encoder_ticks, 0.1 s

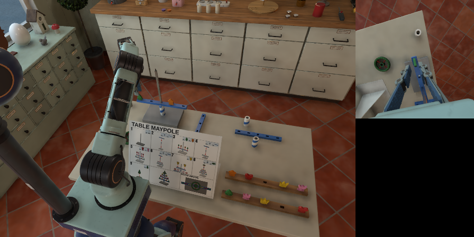R joints 0 59 36 62 -33 69 -56, 643 191 189, 0 -1 -100, 100 0 0, 26. Torso joints 371. Base. Camera -293 -397 1065, 64 25 -72, 29 -95 -8
2045,2715,2456,2750,1673,2832,1409,26,371,0,0,2048

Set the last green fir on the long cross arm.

2075,2658,2441,2846,1688,2798,1487,26,371,0,0,2048
